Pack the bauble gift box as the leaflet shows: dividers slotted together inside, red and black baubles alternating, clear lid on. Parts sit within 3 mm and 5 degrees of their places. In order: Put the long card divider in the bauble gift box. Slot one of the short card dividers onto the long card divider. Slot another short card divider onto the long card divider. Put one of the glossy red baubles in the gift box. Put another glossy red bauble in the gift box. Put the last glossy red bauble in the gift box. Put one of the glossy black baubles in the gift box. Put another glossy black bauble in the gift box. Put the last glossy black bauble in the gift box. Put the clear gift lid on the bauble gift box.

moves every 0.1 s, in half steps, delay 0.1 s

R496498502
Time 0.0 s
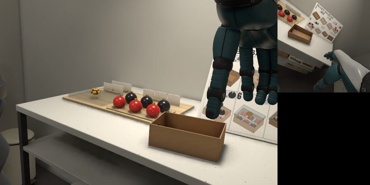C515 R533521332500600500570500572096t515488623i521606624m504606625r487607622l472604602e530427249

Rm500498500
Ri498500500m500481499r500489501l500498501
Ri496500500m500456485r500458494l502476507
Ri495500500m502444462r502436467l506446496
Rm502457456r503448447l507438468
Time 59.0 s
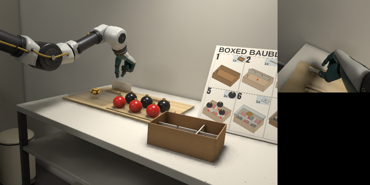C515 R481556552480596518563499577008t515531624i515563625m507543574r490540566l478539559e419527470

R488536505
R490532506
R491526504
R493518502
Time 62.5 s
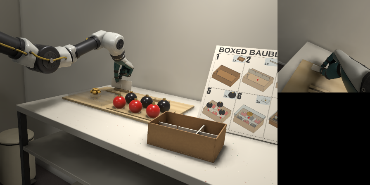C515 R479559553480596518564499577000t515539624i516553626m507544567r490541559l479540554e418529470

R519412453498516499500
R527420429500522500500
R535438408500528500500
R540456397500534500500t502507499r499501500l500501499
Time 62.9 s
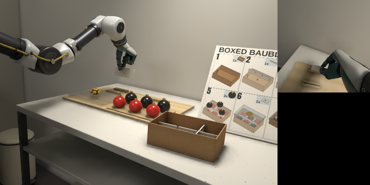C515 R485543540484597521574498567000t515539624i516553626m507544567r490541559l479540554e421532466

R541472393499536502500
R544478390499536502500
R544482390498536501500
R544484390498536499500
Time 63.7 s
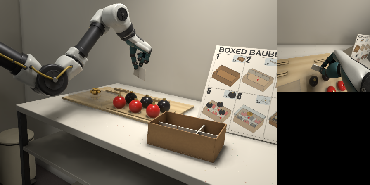C515 R504537495495596526598499521000t515540625i516553626m507544567r490542559l478541554e434543440

R544496392498536499500
R544498392500536500500
R542500389500536500500
R542500389500536500500
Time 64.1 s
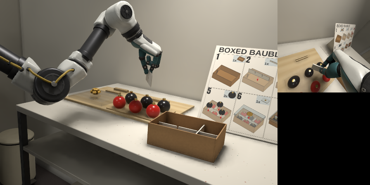C515 R514537473502596527600499496000t515540625i516553626m507544567r490542559l478541554e440543422

R542504391498536499500
R544506392498536499500
R544510392498536499500
R543512394500536500500
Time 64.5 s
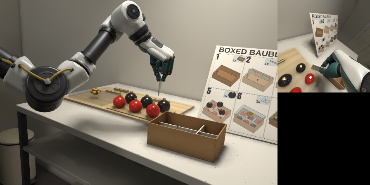C515 R523539451508597525596499471000t515540625i516553626m507544567r490542559l478541554e444539403

R543516394500536500500
R540518399500534500500
R531524415498528499500
R523526438498522499500
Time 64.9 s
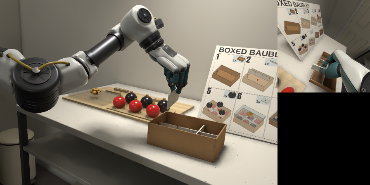C515 R532544430514597522586499449000t515540625i516553626m507544567r490542559l478541554e445532387

R511526466500512500500
R502520484500506500500
R499510496
hold
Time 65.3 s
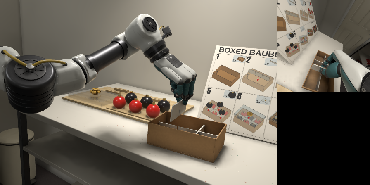C515 R534549425515597521583500444000t515540625i516553626m507544567r490542559l478541554e444531384

hold
R496496501501500498500
hold
hold
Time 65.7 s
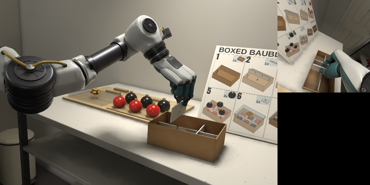C515 R534549425515596521583499444000t515540625i516553626m507544567r490542559l478541554e444532384

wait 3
R496500501497500497500
R496506501495498495500
R496514501
R498516499499500498500t500507498
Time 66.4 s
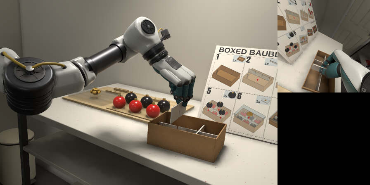C515 R534550426517597519583496445000t515540625i516553626m507544567r490542559l478541554e443533383

R498522499
R496526501
R496528501
R496526499
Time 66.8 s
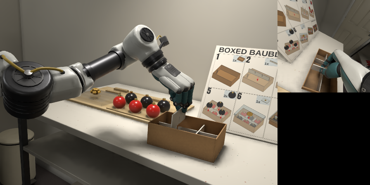C515 R534556426518597519583496445000t515540625i516553626m507544567r490542559l478541554e441536384

R498520499
R498512499
R496504499
hold
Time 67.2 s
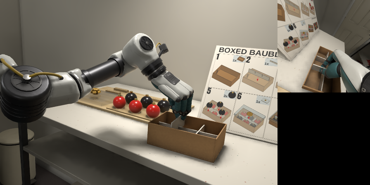C515 R534560426518597519583496445000t515540625i516553626m507544567r490542559l478541554e440537384

hold
hold
hold
R498496499500502500500
R498498501500504500500
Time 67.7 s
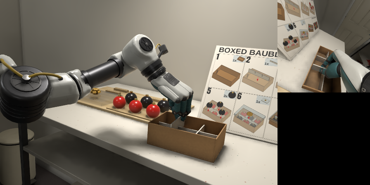C515 R534560426518597519583496444000t515540625i516553626m507544567r490542559l478541554e440537384

R496500501500504500500
R496504501
R496506499
R496506499
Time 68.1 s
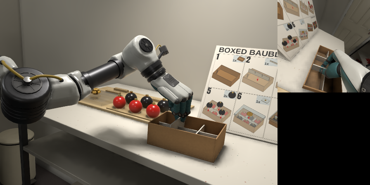C515 R534562426518597519582496443000t515540625i516553626m507544567r490542559l478541554e440538385

R496506499
R498506499
R498508499
R498506499
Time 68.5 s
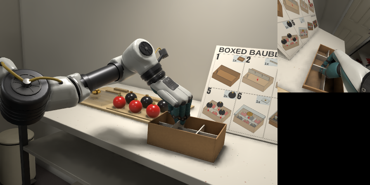C515 R534564426518597519582496443000t515540625i516553626m507544567r490542559l478541554e439539385

R496506499
R496506499
R496506499t502507498i501494498
R498506499
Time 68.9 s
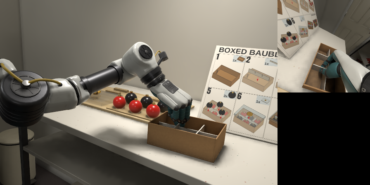C515 R534566426518597519582496443000t515540625i516553626m507544567r490542559l478541554e439540385

R498504501
hold
hold
hold
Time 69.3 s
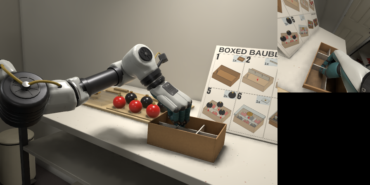C515 R534567426518597519582496443000t516540625i516554626m507544567r490542559l478541554e439541386

hold
Rt501505498i501495498
Rt500502499i500498499
Rt500499500i500501500
Rt500497500i500503500
Rt500495500i499505500
Rt500489500i499510499m500500502r500499503l500500502
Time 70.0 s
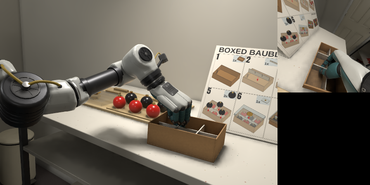C515 R534567426518597519582496443000t515538625i516556626m507544567r490542559l478541554e439541386

Rt500492500i499508500m500499504r500499505
Rt500495500i500505500m500498504l501498503
Ri500501500m500499504r500499503l501498503
Rr500500502l501499503
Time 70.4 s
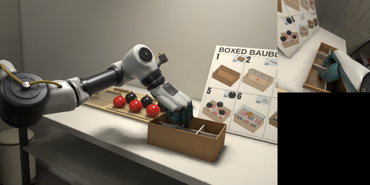C515 R534567426518597519582496443008t515530625i516564626m507542571r490540564l478540557e439541386

Rr500500502l501499502
Rm499501501l500500502
R498494499t500501500m499501501
R498480499l500500501
R496464499m500501501
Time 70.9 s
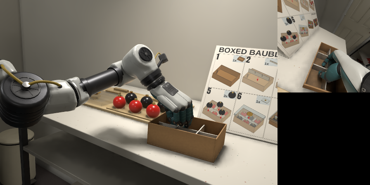C515 R534566426518597519582496443008t515530625i516564625m506543573r490540566l478539560e439540386

R493442504500502500500
R486428513502504499500
R468424535510510494500
R449432557515516492500
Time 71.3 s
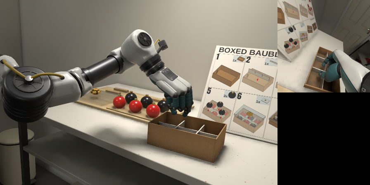C515 R531553429520596521580496440008t515531625i516564625m506544574r490540566l478539560e441537386

R434448575520522489500
R428462584520524487500
R424474589521524485500
R428484590521524485500
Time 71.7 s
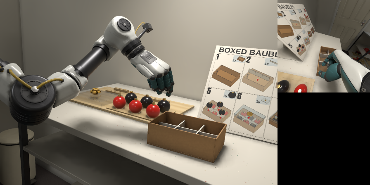C515 R518545446533590530569498428008t515531625i516564625m506544574r490540566l478539560e437548402

R444510576516520488500
R465532559511514490500
R487540534506506493500
R498534516503502497500
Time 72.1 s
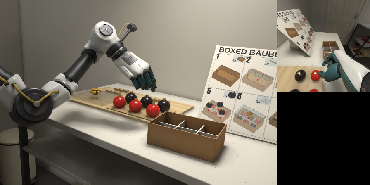C515 R511550458543584533561500421008t515531625i516564625m506544574r490540566l478539560e428557418

R501518504
hold
hold
R496496501
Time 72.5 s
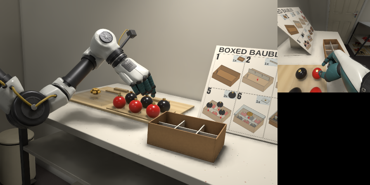C515 R511552459543584533561500420008t515531625i516564625m506544574r490540566l478539560e426558418

hold
hold
hold
R505510505t500496500i500503500
R511524511
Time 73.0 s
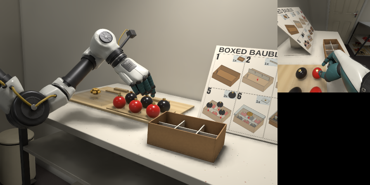C515 R512553459543584533561500421009t515530625i516564625m506544574r490540566l478539560e426558418

R515532514
R515528512
R510522509
R507514506i499500500
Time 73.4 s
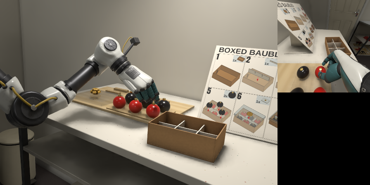C515 R515560462543584533561500421013t515527625i516567625m506544574r490540566l478539560e425559420

hold
hold
R498496501
hold
hold
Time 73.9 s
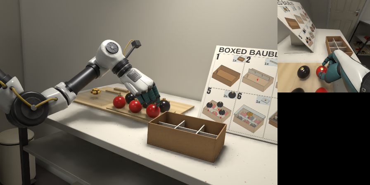C515 R516561463543584533561500421014t515527625i515567625m506544574r490540566l478539560e425559421

R496496499
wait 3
R499496498t500506500i501495500
hold
Rt500506500i501495500
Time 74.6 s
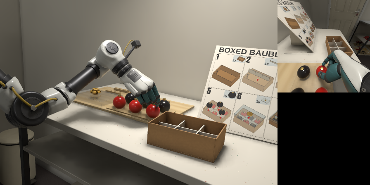C515 R516561462543584533561500421008t515530625i516563626m506544574r490540566l478539560e425559420

Rt500506500i500495500
Rt500505500i500495500
Rt500503500i500495500
Rt500500499i501494500
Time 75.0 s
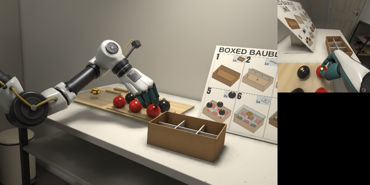C515 R516561462543584533561500421002t515535625i516559626m506544574r490540566l478539560e425559420

Rt499503499i500497499
Rt500509498i501494498m500500499r500500499l501500499
Rt501514496i501491496m500500497r500500497l501500497
hold
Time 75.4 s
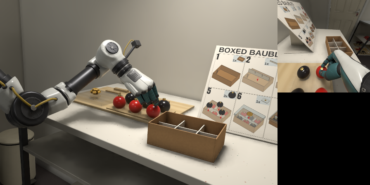C515 R516561462543584533561500421001t515535625i516558626m506544573r490540565l479539559e425559420

Ri502490496m500500497r500500497l501500497
Rm500500497r500500497l501500497
Ri502489497m500500497
Rm500500497r500500497l500500498
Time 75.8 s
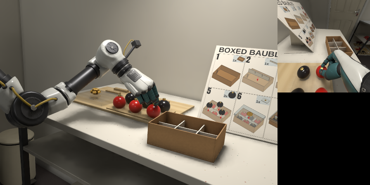C515 R516561462543584533561500421000t516536624i516558626m506544569r490540561l479539555e425559420

Rm500500497r500501497l500500498
hold
R498488499i501489496m500500497r500501497l500501498
R498474499
R499450498t501509498i501491497m500500497r500501498
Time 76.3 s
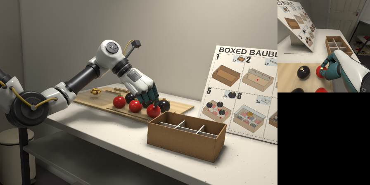C515 R516560462543584533561500421000t515536624i516558626m506544566r490541558l479540552e426558421

R499428496t501506498i501494498m500500499r500502499l500501500
R510410484500502500500i501495498m500500501r500501501l500501501
R525406467498504499500t501506498m500500503r500500502l500500502
R544422445498506499500r500499503
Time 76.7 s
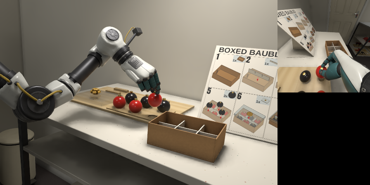C515 R518546460544584533560500420001t515536625i516558626m506544565r490542557l478541552e433551422

R559450427500508500500m500500502
R568474417500508500500
R569482413501510498500
R569488413501510498500t501507498i501493498l501500501
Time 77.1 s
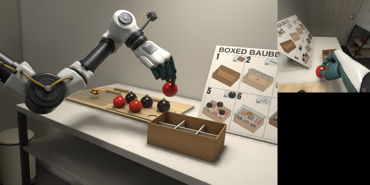C515 R531537445545584530556500417001t516536624i516558626m506544567r490541560l478540554e442542411

R569494413500510500500t501508498i501492498l501500500
R568502415500510500500t501509498i501491498m500500499r500501499
R568506415499510498500t501510497i501490497m500500498r499501498l500501498
R559516427499508498500t501511497m500500497
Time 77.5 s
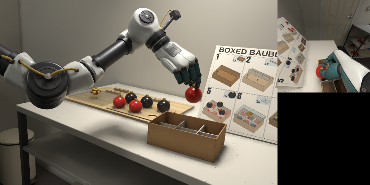C515 R545537427547584527550500413000t516536625i516558626m506544567r490542559l479540554e446534403

R544524444501506498500i502489496r500501498l500501498
R525528467m500501498r500501498
R510526486m500501498
R499518496498502499500t501510497i501492497
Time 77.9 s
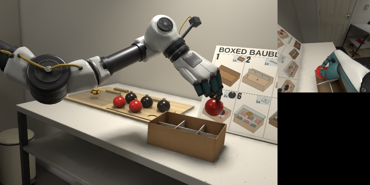C515 R554543417548584526547500412000t515536625i516557626m507545564r490543557l478541552e447533401

Rt501507498i501494498m500499500
Rt501506498i501495498m500499502r500499502l500499501
Rm500499503l500499502
Rm500499503r500499503
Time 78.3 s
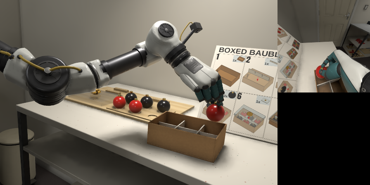C515 R554545417548584525546499411001t516536625i516558626m507544564r490542558l478541552e447533401

Rm500500503l501500502
hold
hold
R494504500
R492512500
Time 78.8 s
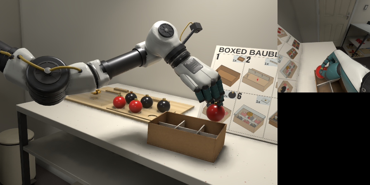C515 R554545417548584525546499411001t516536625i516558626m507544568r490542560l479541554e447533401

R492518498
R496522499
R496532499
R496540499
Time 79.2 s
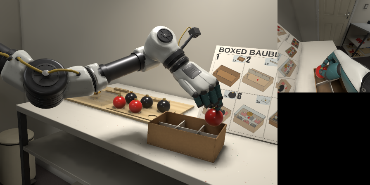C515 R554550417548584525546499411001t516536625i516558626m507544568r490542560l479541554e445536400

R496542499
R496538499
R496530501
R496516499
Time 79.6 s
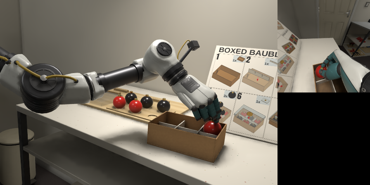C515 R554559416548584525546500411001t516536625i516558626m507544568r490542560l479541554e444538400

R496504499
hold
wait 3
R498498501
R498502501502498501500
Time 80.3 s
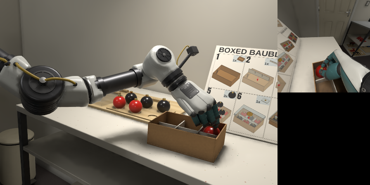C515 R554561416548584525546499411001t516536625i516558626m507544568r490542560l479541554e443539400

R498506501
R497504497
hold
R496496499
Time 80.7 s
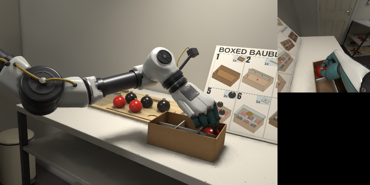C515 R554562417548584526547500412001t516536625i516558626m507544568r490542560l479541554e443539400

hold
hold
R496496499
R496498499501502498500
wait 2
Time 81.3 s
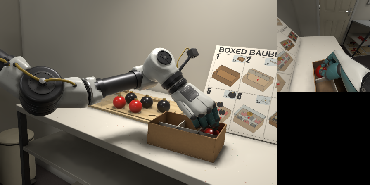C515 R554563417549584526546500411001t516536625i516558625m507544568r490542560l479541554e443539400

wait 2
Rt500504499i500496499
Rt500502500i500499500
Rt500499500i500501500
Rt500497500i500503500
Rt500495500i500504500
hold
